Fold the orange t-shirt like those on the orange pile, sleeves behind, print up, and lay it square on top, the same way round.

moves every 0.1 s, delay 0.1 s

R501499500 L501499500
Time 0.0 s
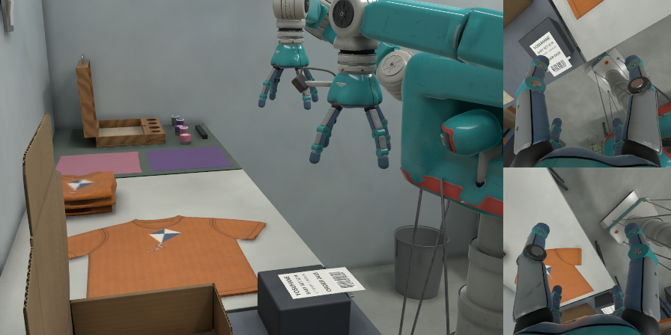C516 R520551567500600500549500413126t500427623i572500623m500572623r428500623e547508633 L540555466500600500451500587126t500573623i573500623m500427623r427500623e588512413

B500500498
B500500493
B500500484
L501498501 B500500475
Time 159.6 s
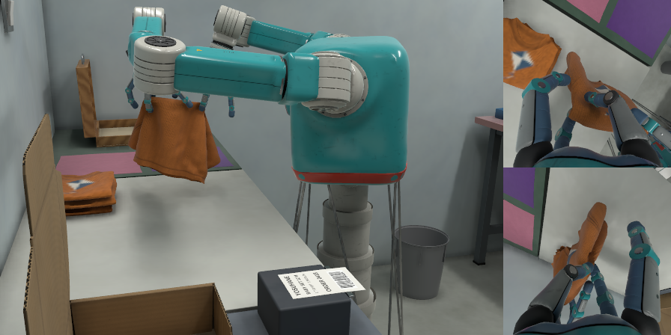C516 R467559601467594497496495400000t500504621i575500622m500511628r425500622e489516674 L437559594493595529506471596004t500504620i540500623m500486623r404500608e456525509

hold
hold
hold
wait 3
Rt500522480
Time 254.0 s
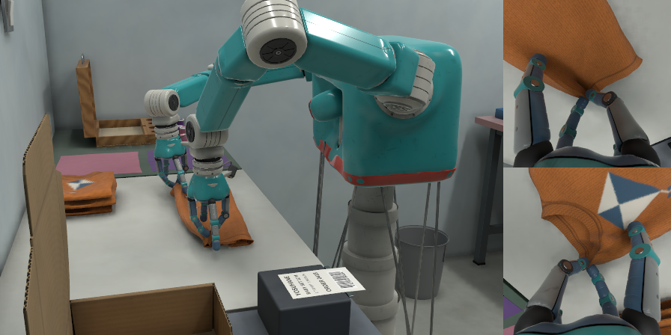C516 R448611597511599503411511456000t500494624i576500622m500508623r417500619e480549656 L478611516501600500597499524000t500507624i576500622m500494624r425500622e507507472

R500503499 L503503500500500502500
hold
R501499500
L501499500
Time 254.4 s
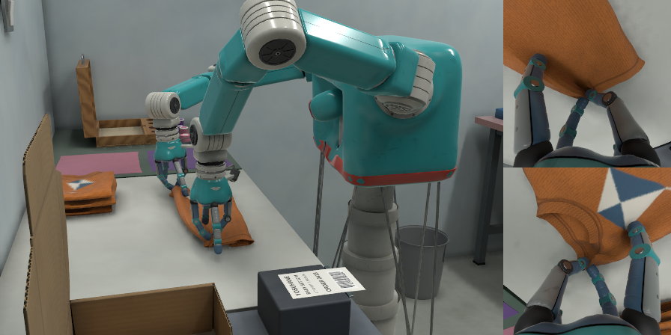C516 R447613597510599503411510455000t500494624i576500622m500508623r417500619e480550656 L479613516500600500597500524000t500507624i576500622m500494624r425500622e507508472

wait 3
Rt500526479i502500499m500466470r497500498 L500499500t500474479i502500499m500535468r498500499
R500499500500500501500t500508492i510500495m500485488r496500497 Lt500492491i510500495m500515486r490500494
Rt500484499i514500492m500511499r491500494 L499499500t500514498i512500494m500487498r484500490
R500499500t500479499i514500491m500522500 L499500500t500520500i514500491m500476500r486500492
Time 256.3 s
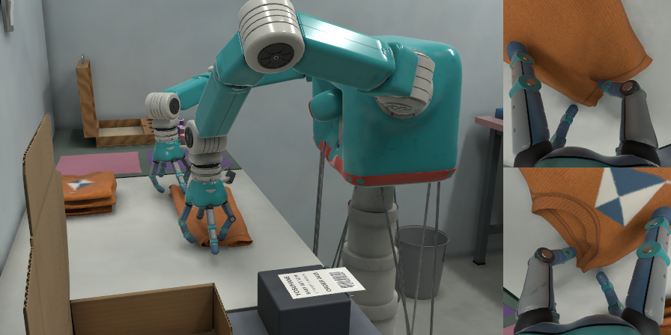C516 R446613596508600502411508455045t500471623i596500609m500530623r407500612e481550656 L477614515500600500597500524046t500530623i593500611m500470623r405500610e506509473

R498484499500498500500r497500497 L499482501500502500500r498500498
R499484500500497500500r497500497 L499483502500502500500e503490502
R500484500500495500500 L500484504500503500500
R501483500499493501500 L500485507500504500500
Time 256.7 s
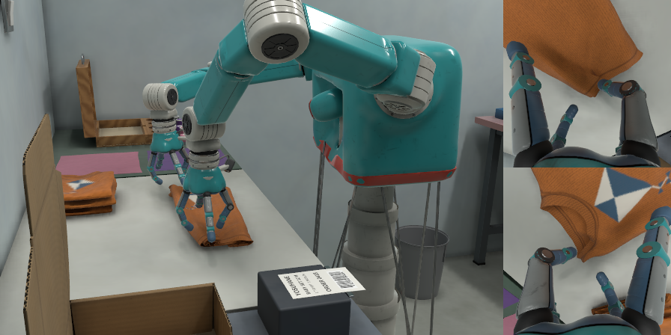C516 R445606596508600502413508452045t500471623i596500609m500530623r408500612e480547656 L476607516500600500598500521046t500529623i593500611m500470623r405500610e508505472

R502483500499492501500r495500495 L501486509500504500500
R502484500500491501500 L502486512500503500500
R502484499499491501500 L503487514500503500500
R502484499499492501500r497500497 L503489514500504500500
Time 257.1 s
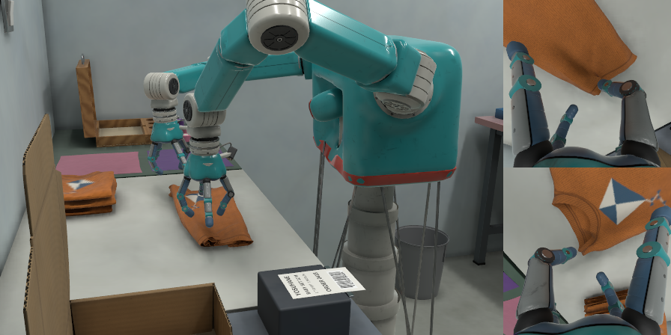C516 R445600596506600502419506441045t500471623i596500609m500530623r407500611e480544657 L476601520500600500599500516046t500529623i593500611m500470623r405500610e509502473

R502489500500495500500r497500497 L502493510
R501496500500498500500
R501499500
hold
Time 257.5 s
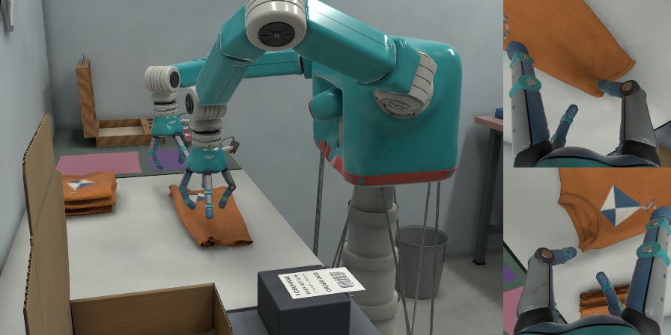C516 R445596596506600502423505436045t500471623i596500609m500530623r407500612e479542657 L477599523500600500599500512046t500529623i593500611m500470623r405500610e508501475

L501498500
R501499501500497500500 L502497503500502500500
R501499502500494500500 L503496507499503500500
R502499504501492500500 L504495510499504500500
R503499505501491500500 L504494512500505501500
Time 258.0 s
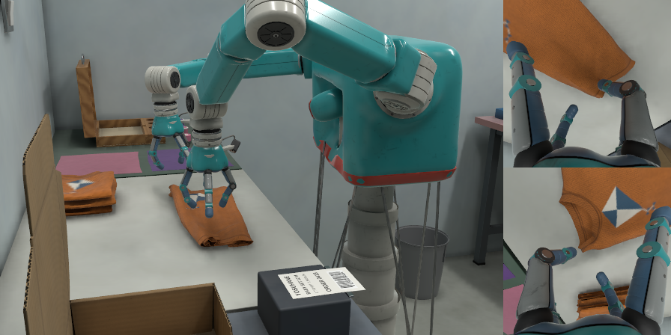C516 R446596596506600502426505433045t500471623i596500609m500530623r407500612e479542657 L477598525500600500599500510046t500529623i593500611m500470623r405500610e508500476

R503499504500490500500 L504494513500506501500
R503500504500489500500 L504494514500506501500
R502501504501488500500e500497502 L504494515500506501500
R503501504501488500500 L504494515500507501500
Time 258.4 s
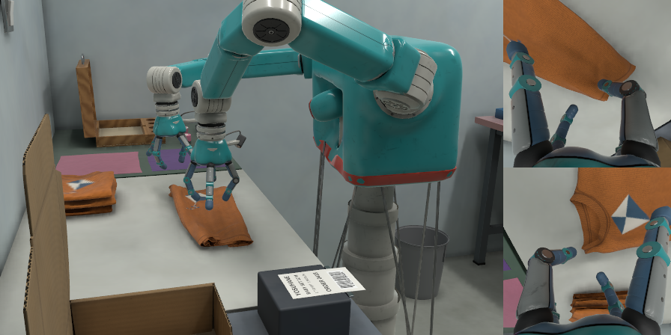C516 R447597598505600503437506422045t500471623i596500609m500530623r407500612e480542659 L479596530499600500600501502046t500529623i593500611m500470623r405500610e507499479

R503501504501487500500 L505494516500508500500e497495513
R503502506501486500500 L506494517499508500500e496495514
R503503506501486500500 L506494518499508501500e496497513
R504503505501486500500 L506495518500508501500e496498513
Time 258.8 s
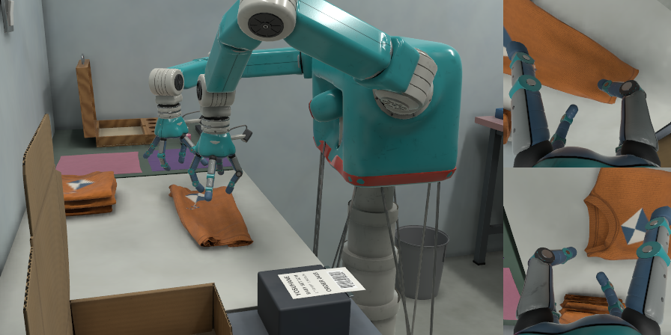C516 R447598600505600506454508411045t500471623i596500609m500530623r407500612e480541660 L480594537498600499600502490046t500529623i593500611m500470623r405500610e505497485

R504504504501485500500 L506496518500508501500
R504504504500485500500 L506496519500508501500
R504504504500486500500 L506497519500508501500
R503504504501486500500 L505497518499507501500
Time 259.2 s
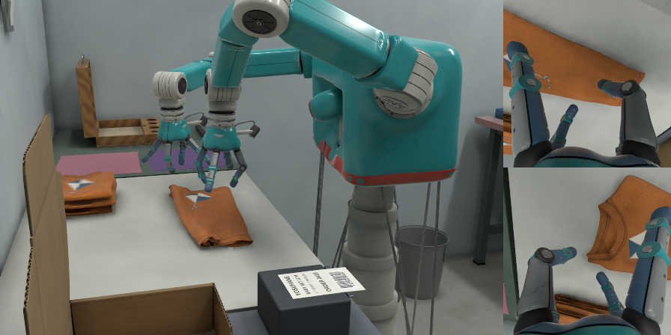C516 R449600602503600508475508404045t500471623i596500609m500530623r407500612e480542662 L483593545497600499597503478046t500529623i593500611m500470623r405500610e504497490

R503506504501487500500 L506497517499507500500
R503509504501488499500 L506497516500507500500
R503511504501488499500 L505497515500507501500
R503512503501489500500 L504497514500506501500
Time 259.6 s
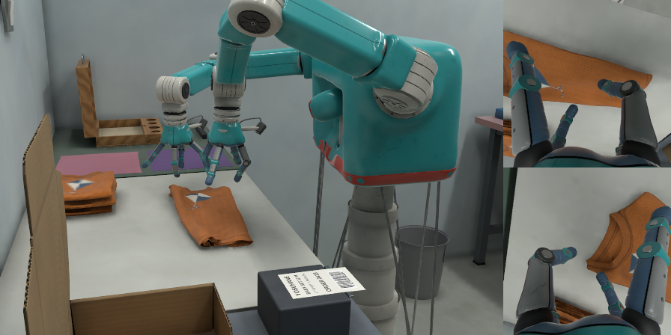C516 R450604604503599510495510401045t500471623i596500609m500530623r407500612e480543663 L485592553496600499594503467046t500529623i593500611m500470623r405500610e502497496

R504513502501490500500 L504498514500505501500
R503513502501491500500 L505498512499505501500
R502511502501492500500 L504498510499505501500
R503509501501493500500 L503498509500504500500
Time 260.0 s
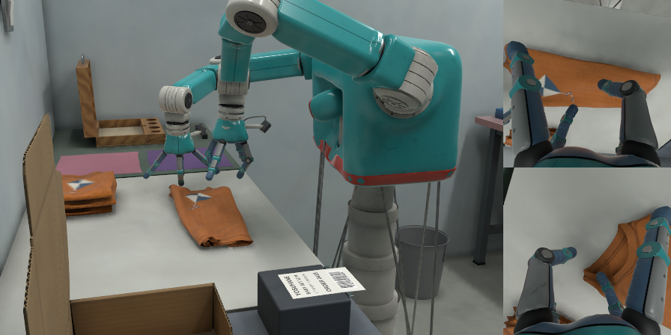C516 R451610605501599512511512401045t500471623i596500609m500530623r407500612e481546663 L486592558494600498591504459046t500529623i593500611m500470623r405500610e501497501

R502506500 L503499505
R501504500
R501503500 L501499500
R501502500
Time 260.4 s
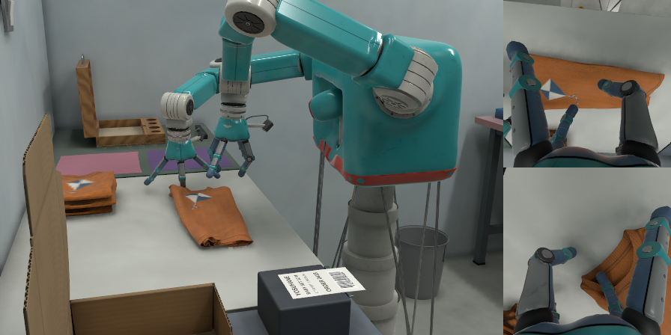C516 R451614606501599513517513402045t500471623i596500609m500530623r407500612e481548663 L487592561494600499590504456046t500529623i593500611m500470623r405500610e501497503

R501502500
R501503500
hold
hold
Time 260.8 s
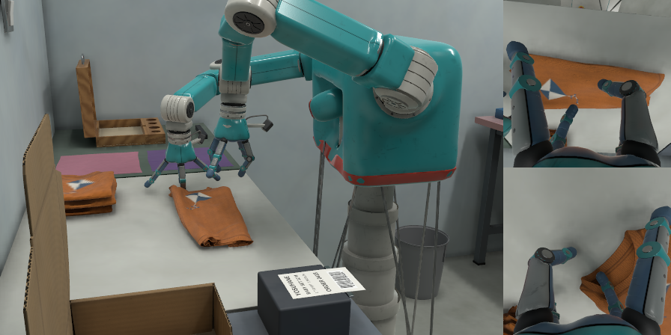C516 R451615605501599513517512402045t500471623i596500609m500529623r407500612e481549663 L487592561494600499590504456046t500529623i593500611m500470623r405500610e501497503

hold
R503500502m500501501
R506500503
R508500503
R510500503
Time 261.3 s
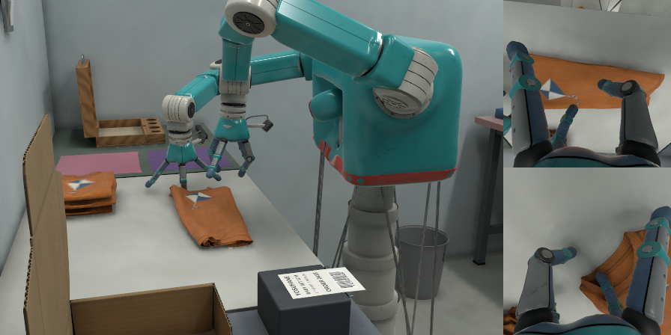C516 R452615606501599512517512402044t500471623i596500609m500528622r407500612e481549664 L487592561494600499590504456046t500529623i593500611m500470623r405500610e501497503

R511500503m500503502
R511500503
R510500503
R510501503
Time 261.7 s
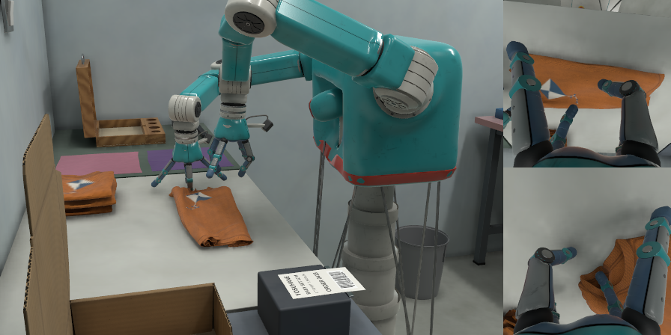C516 R456615607501599512517512402043t500471623i596500609m500528623r407500612e482549666 L487592561494600499590504456046t500529623i593500611m500470623r405500610e501497503

R509501503m500504501
R507501503
R504501503m500505501
R503501502
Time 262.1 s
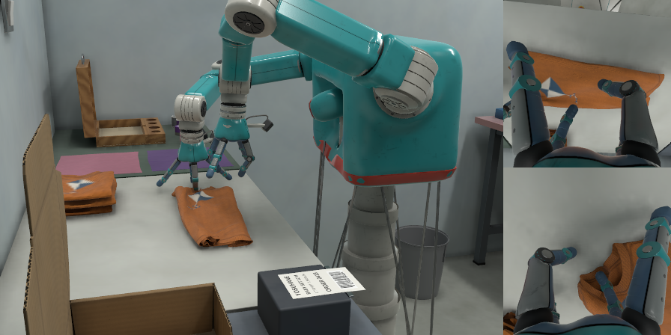C516 R459615607500599512517512402044t500471623i596500609m500528623r407500612e482549668 L487592561494600499590504456046t500529623i593500611m500470623r405500610e501497503

hold
Rm500504502
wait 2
R499501500m500505502
R496501500
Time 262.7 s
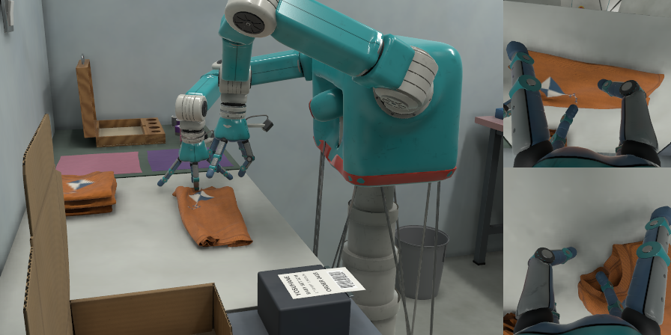C516 R459615608500599512517512402044t500471623i596500609m500529623r407500612e483549668 L487592561494600499590504456046t500529623i593500611m500470623r405500610e501497503

R493501499
R491501499
R490501499
R490501499e498498494
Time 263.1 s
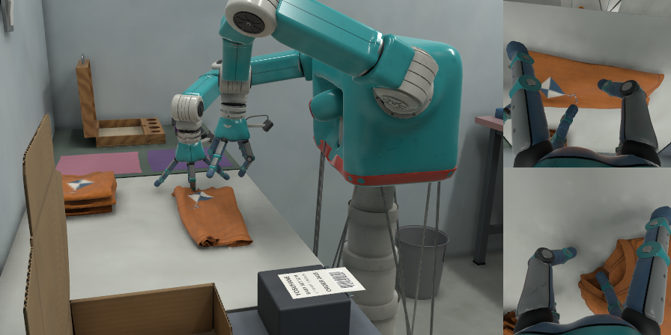C516 R457615607501599512517512402045t500471623i596500609m500529623r407500612e482549667 L487592561494600499590504456046t500529623i593500611m500470623r405500610e501497503

R490501498e498497493 Le502497503
R490501498m500505501
R492501499
R494501500
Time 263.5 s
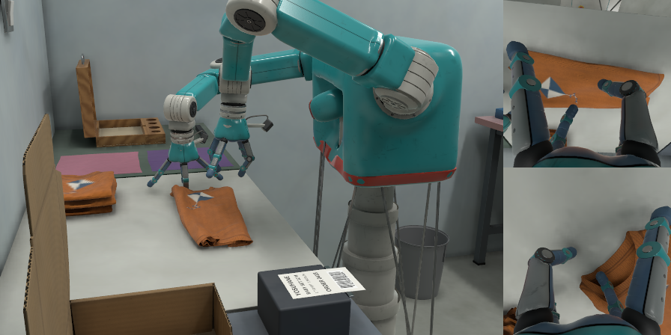C516 R452615606501599512517512402045t500471623i596500609m500529623r407500612e481548664 L487592561494600498590504456046t500529623i593500611m500470623r405500610e501496503

R496501500
hold
hold
hold
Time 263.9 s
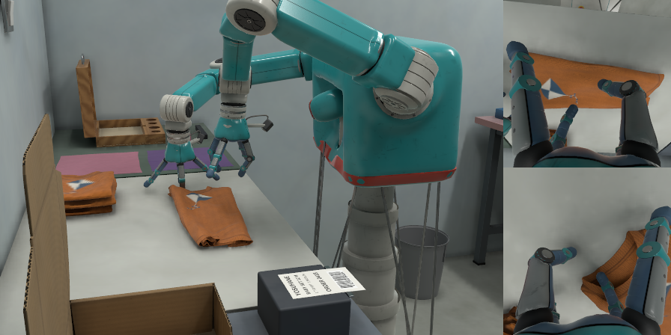C516 R451615606501599512517512402046t500471623i596500609m500530623r407500612e481548663 L487592561494600499590504456046t500529623i593500611m500470623r405500610e501496503

hold
R500496501499500500500
R500490502497500499500
R499485502495500499500m500501500
R498484501493500499500m500497499
R497488501492500498500m500496499
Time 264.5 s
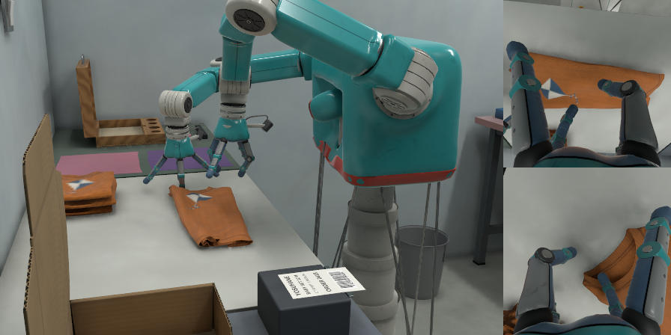C516 R450612606502600508517507402049t500471623i596500609m500533624r407500612e481547666 L487592561495600499590504456046t500529623i593500611m500470623r405500610e501496503

R495493502490500497500
R493497502488500498500
R491498502487500498500
R488499501486500498500
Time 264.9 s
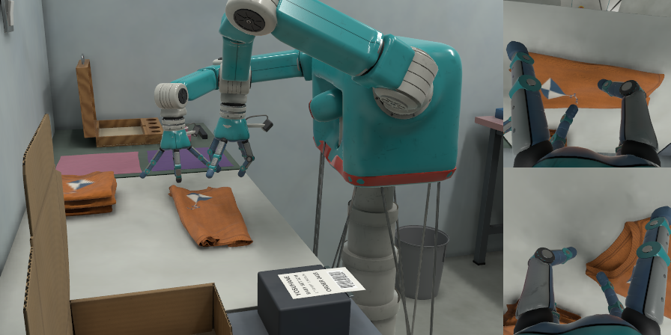C516 R448609607505600493517492402045t500471623i596500609m500530623r407500612e483548671 L487592561494600499590504456046t500529623i593500611m500470623r405500610e501496503

R484499501486501498500
R483500500486501497500
R482500499487500498500
R482500499489500498500
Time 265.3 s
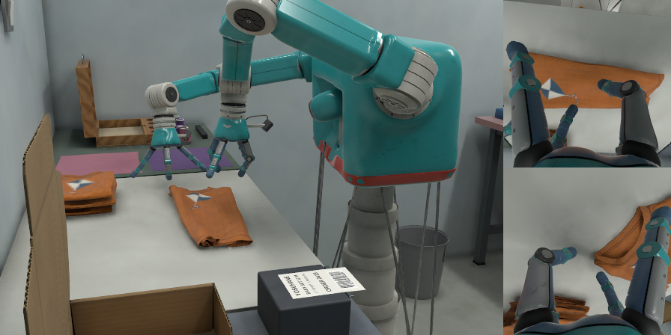C516 R441609607509596472516471406045t500471623i596500609m500529623r407500612e485552675 L487592561494600499590504456046t500529623i593500611m500470623r405500610e501496503

R483500499490500498500
R484500499491500499500
R487500499492500499500
R493499500
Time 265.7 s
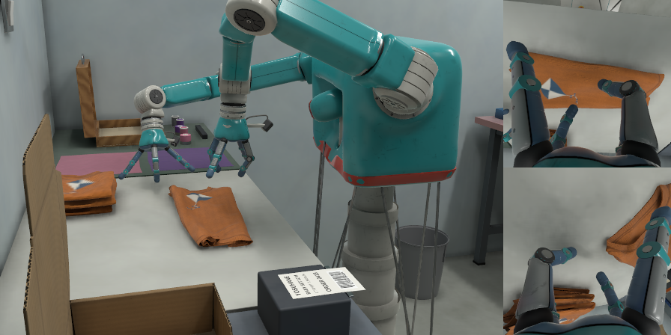C516 R433610606511590457515456412045t500471623i596500609m500529623r407500612e485556672 L487592561494600499590504456046t500529623i593500611m500470623r405500610e501496503

Rr497500497
Rr498500498
Rr497500498
hold
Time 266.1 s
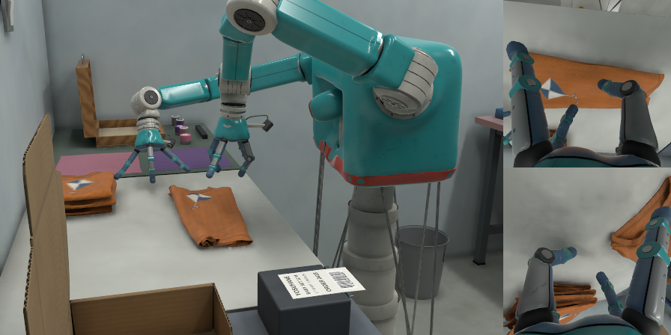C516 R432610606512588454515452413045t500471623i596500609m500529623r408500612e485557671 L487592561494600499590504456046t500529623i593500611m500470623r405500610e501496503

Rr496500497 Le496510493
Rr497500497 Le493519487
Rr497500497 Le492523485
Rr498500498 Le493524486
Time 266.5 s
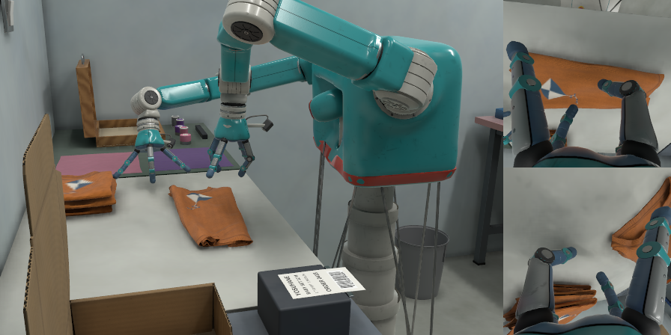C516 R432610606512588454515452413045t500471623i596500609m500529623r405500610e485557671 L487592561494600499590504456046t500529623i593500611m500470623r405500610e500500501

R501497499r498500498 L501499503500501501500e494521492
R502494497502500501500r497500497 L501500508500502501500e495515500
R504491496504499501500 L501499512500503501500e496508507
R505491496505499501500 L501499514500504500500
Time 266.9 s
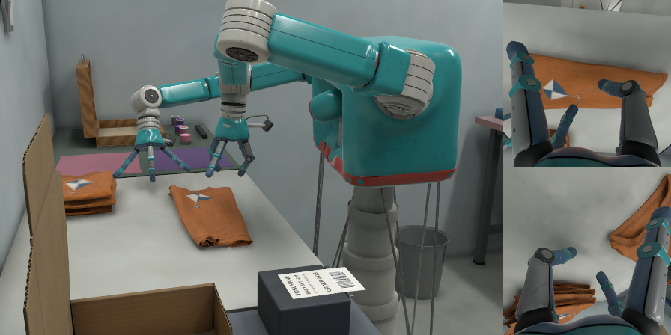C516 R432609605511589456515454412045t500471623i596500609m500529623r406500610e485556671 L487592563494600499589505454046t500529623i593500611m500470623r405500610e497509497

R506490495505499501500 L500500516501505500500
R506490495505498502500 L500501517501505501500
R506490494506498502500 L500501518500505501500
R508491493507498501500e496488494 L500502519500506501500
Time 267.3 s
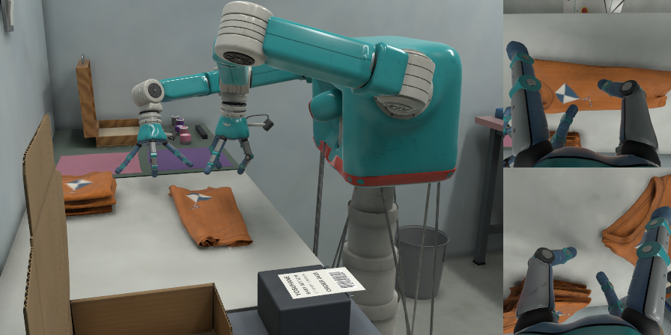C516 R434605603510592463518462409045t500471623i596500609m500529623r406500610e484553670 L487593570493600500585506448046t500529623i593500611m500470623r405500610e496511502

R508492492507498501500 L499503520501507501500
R508493493507498502500 L499503520501507501500
R510494493507498502500 L498503520501507501500
R510496493507498502500 L498504520501507501500
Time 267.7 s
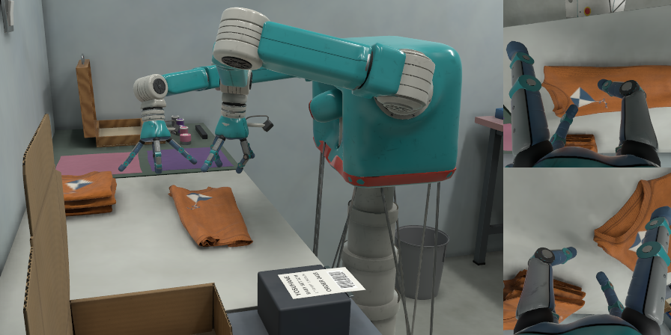C516 R437602600509596474522472406045t500471623i596500609m500529623r406500610e482548667 L486594579492600502579507439046t500529623i593500611m500470623r405500610e495513510

R510498492506498502500 L497505520500506501500
R511499492506498501500 L497507519498505500500
R511499493505498501500 L497508518498504499500
R511500493505498501500 L497510517498504499500
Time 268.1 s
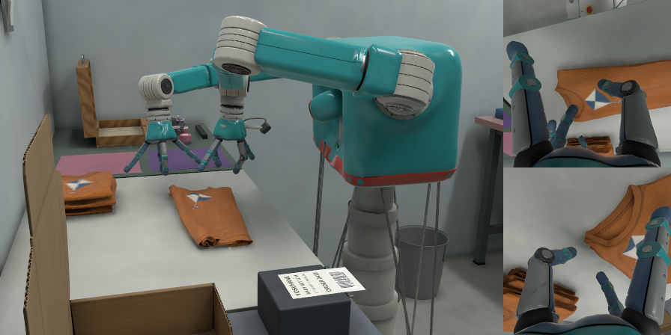C516 R441602597508598483525482405045t500471623i596500609m500529623r406500610e481546664 L485598588492600501574506433046t500529623i593500611m500470623r405500610e494517518

R511501493505499501500 L497511516498504499500
R511501493505499502500 L497512514498503499500
R511502494505498502500 L497511512498503499500
R510502495504498501500 L498511511498503499500
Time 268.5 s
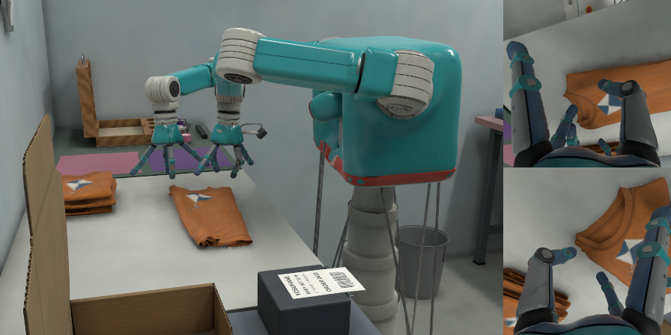C516 R445603594506599490527488404045t500471623i596500609m500529623r406500610e480545661 L483602594494600499570503429046t500529623i593500611m500470623r405500610e495523527

R509502495503499500500 L498510511498503499500
R508503496503499501500 L498508509
R506502497 L499505506499501500500
R503500499501500500500
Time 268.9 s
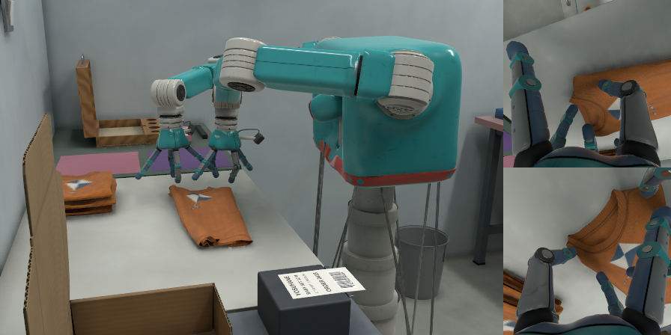C516 R449605592505600496529495405045t500471623i596500609m500529623r406500610e480545658 L482608598496600496568500426046t500529623i593500611m500470623r405500610e496528533

hold
hold
hold
R500502500 L501501499
R500507500 L501504499
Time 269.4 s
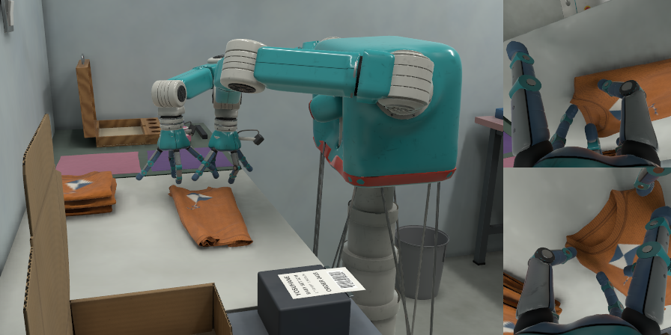C516 R449605592505600496529495404045t500471623i596500609m500529623r406500610e480545658 L482608599496600496567500426046t500529623i593500611m500470623r405500610e496528534

R500509499 L501506499
R500508499 L501506499
R499508500 L501505498
R498508500 L501505498
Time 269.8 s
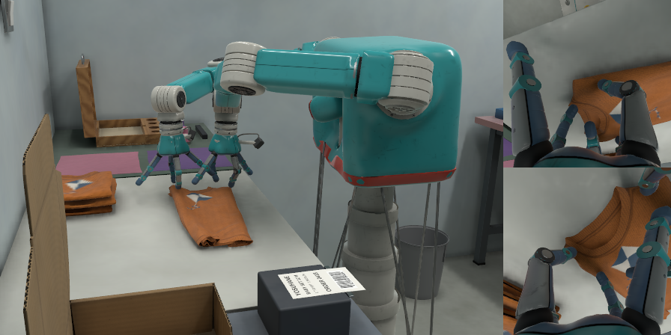C516 R449608592505600496529495404045t500471623i596500609m500529623r406500610e480548657 L482610598496600496567500426046t500529623i593500611m500470623r405500610e496530534

R498508499 L501505499
R498508499 L501505499
R499505500 L501504499
R500503500 L501503500
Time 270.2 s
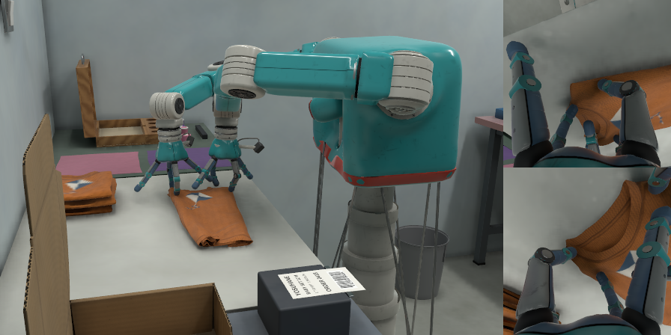C516 R448613591505600496529495404045t500471623i596500609m500529623r406500610e480550656 L482613597496600496567500426046t500529623i593500611m500470623r405500610e496532534

R501502500 L501502500
R501502500 L501502500
R501502500 L500502500
R501502500 L500502500
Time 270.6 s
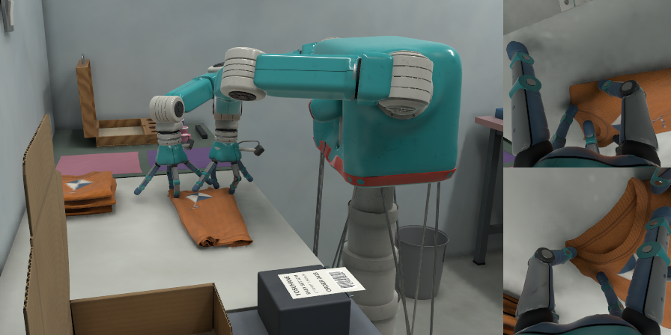C516 R447615591505600496529495404045t500471623i596500609m500529623r406500610e480551655 L482615597496600496567500426046t500529623i593500611m500470623r405500610e496533534

R500501500 L501501500
hold
hold
Rt500499501 L500500500
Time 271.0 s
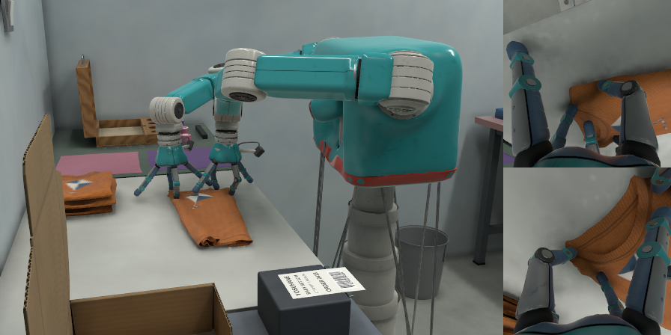C516 R447615591505600496529495404045t500471623i596500609m500529623r406500610e480551655 L482616597496600496567500426045t500529623i593500611m500470623r405500610e496533534

hold
Rt500503501m500496500r498500498 Lt500497500m500503500
Rt500504500m500495500 Lt500496500m500504500
R501501500t500505500 L500501500
Rt500505500m500495500 Lt500496500m500504500
Rt500505500m500495500 Lt500496500m500504500
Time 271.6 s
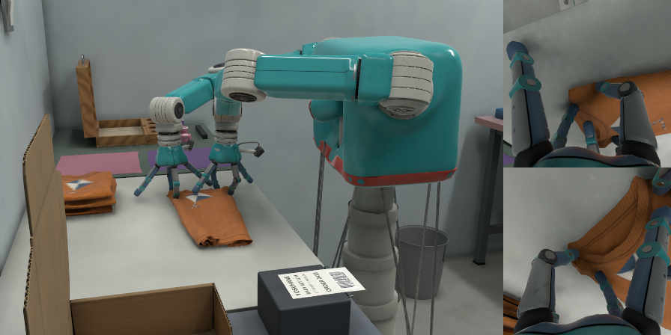C516 R447615591505600497529495404037t500476623i596500609m500526623r406500611e480551655 L482616597496600496567500426039t500525623i593500611m500474623r405500610e496533534

Rt500505500m500495500 Lt500497501m500504501
Rt500505500m500495500 Lt500497501m500504501
Rt500504500m500495500 Lt500497501m500505500
Rt500504500m500495500 Lt500496500m500506499
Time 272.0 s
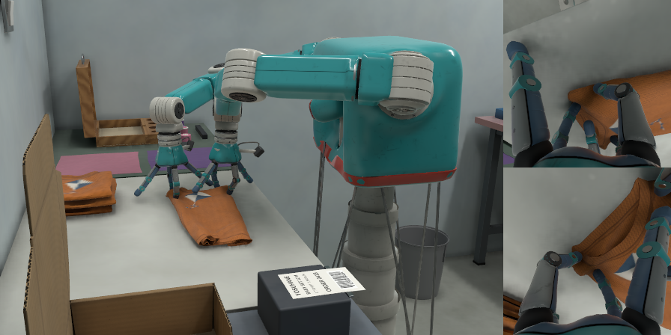C516 R448615591505600496529495404027t500482623i596500609m500522623r406500611e480551655 L482616597496600495567500426030t500521623i593500611m500478624r405500610e496533534

Rt500504500m500494500 Lt500496500m500506499
Rt500504500m500494500 Lt500496501m500506500
Rt500505500m500494500 Lt500496501m500505500
Rt500505500m500494499 Lt500496501m500505500r499500499
